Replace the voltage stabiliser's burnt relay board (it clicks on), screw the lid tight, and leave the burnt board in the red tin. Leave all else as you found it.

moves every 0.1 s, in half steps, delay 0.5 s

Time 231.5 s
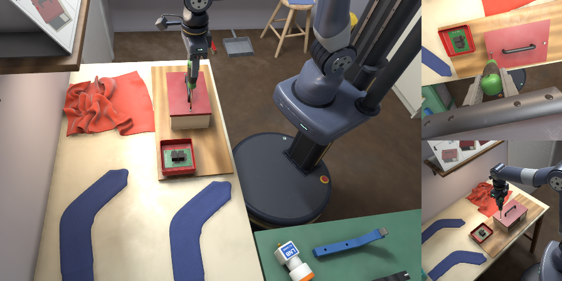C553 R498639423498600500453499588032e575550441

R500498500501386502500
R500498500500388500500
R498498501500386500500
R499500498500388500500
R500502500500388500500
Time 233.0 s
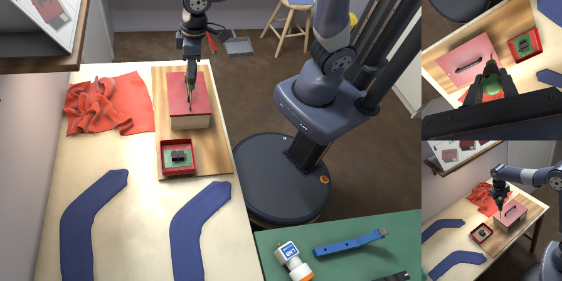C553 R496640423497600500485499401032e574550441

R504504502497616499500
R504504500500614500500
R504504500500616500500
R503504501497616499500
R503504501497614499500
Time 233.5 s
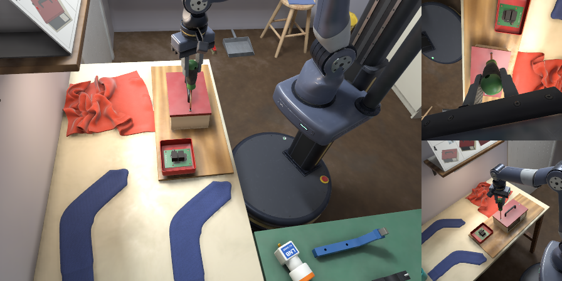C553 R497640424498600500407498464032e574550441

R502504499499614498500
R503504498500614500500
R503504498498616501500
R503504501498616501500
R500504500497616499500
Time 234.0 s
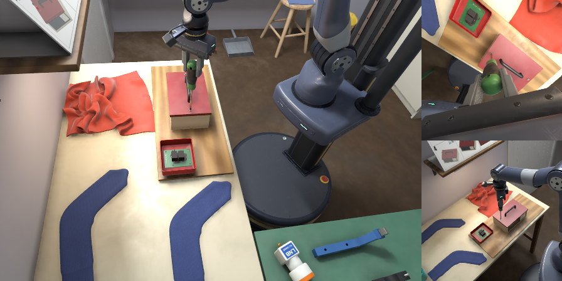C553 R497640424498600500425498566032e575550441

R500504500497616499500
R502504499499616498500
R502504499500616500500
R500504500500614500500
R500504500497616499500
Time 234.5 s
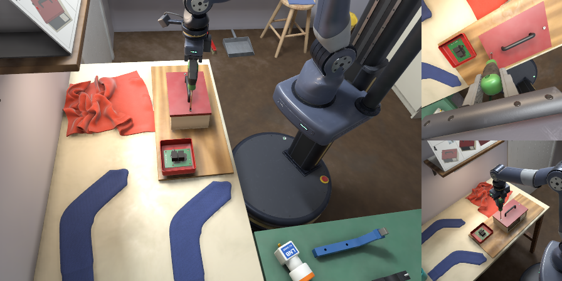C553 R497640423498600500522500598032e575550441

R501504502497608499500
R500504500499566498500
R502504499499524498500
R503504501
hold
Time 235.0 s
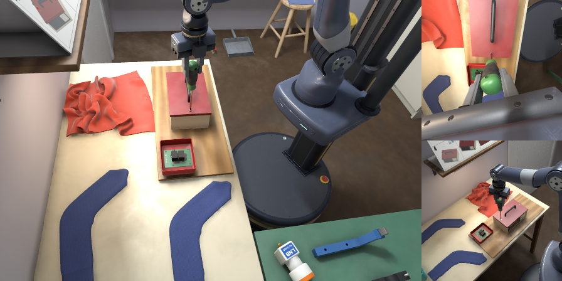C553 R497641423498600500596502526032e574551441

R503502501
R503496501
R503490501499494498500
R503490501500454500500
R503496501500410500500
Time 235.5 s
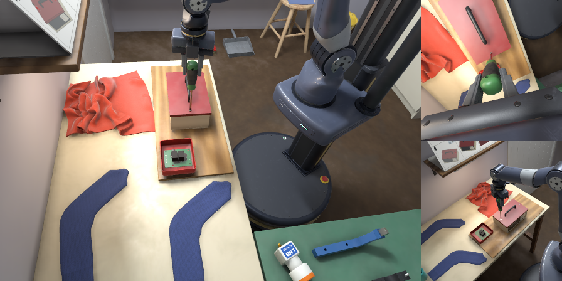C553 R497640423498600499600502497032e574551441

R503498501500390500500
R501498502502386499500
R502498503502388499500
R504500502500386500500
R502498503500386500500
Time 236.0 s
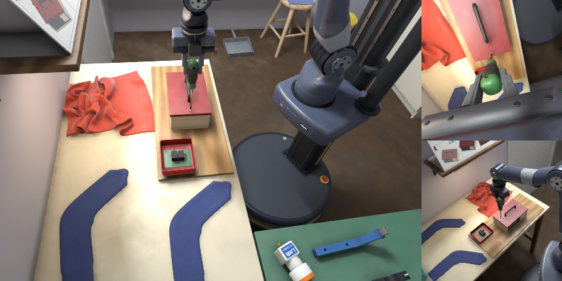C553 R497639423499600499595502532032e575550441

R501498502500386500500
R501500502500386500500
R500500504500388500500
R499498503502386499500
R499498503502388499500
